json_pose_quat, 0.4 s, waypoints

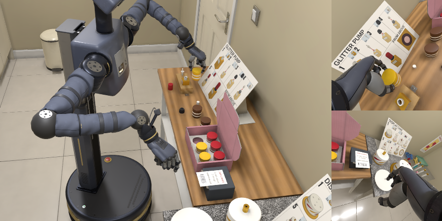R 441 -419 202, 5 -2 -100, 96 -26 5, 38, tips 15 10 124, 14 83 125, 7 44 74, -10 40 66, -21 39 60. L 431 365 159, 0 -4 -100, -100 7 0, 29, tips 16 -16 124, 16 -76 125, 7 -45 63, -10 -43 56, -22 -42 51. Base. Camera 610 -1308 1187, -16 77 -62, 97 23 4
{"right": {"position": [0.441, -0.419, 0.202], "rotation": [0.021, 0.794, 0.608, 0.015], "gripper": 0.038, "thumb": [0.015, 0.010, 0.124], "index": [0.014, 0.083, 0.125], "middle": [0.007, 0.044, 0.074], "ring": [-0.010, 0.040, 0.066], "little": [-0.021, 0.039, 0.060]}, "left": {"position": [0.431, 0.365, 0.159], "rotation": [0.012, 0.683, -0.730, 0.014], "gripper": 0.029, "thumb": [0.016, -0.016, 0.124], "index": [0.016, -0.076, 0.125], "middle": [0.007, -0.045, 0.063], "ring": [-0.010, -0.043, 0.056], "little": [-0.022, -0.042, 0.051]}, "base": [0.000, 0.000, 0.000]}

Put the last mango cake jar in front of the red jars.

{"left": {"position": [0.449, 0.219, 0.176], "rotation": [0.013, 0.631, -0.776, 0.014], "gripper": 0.014, "thumb": [0.018, -0.048, 0.115], "index": [0.019, -0.044, 0.116], "ring": [-0.011, -0.042, 0.056], "little": [-0.021, -0.042, 0.051]}}
